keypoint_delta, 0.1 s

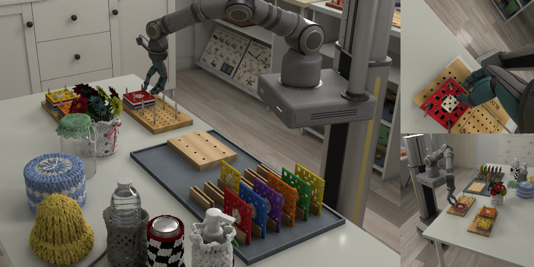R -167 763 1844, -52 79 -33, 66 62 43, 19, tips 12 23 105, 18 56 105, 4 55 105. Base. Camera 828, 1 45 89, 100 -1 0

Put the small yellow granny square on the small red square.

R495502496498497499504502503t500500500m500500500 B500500500
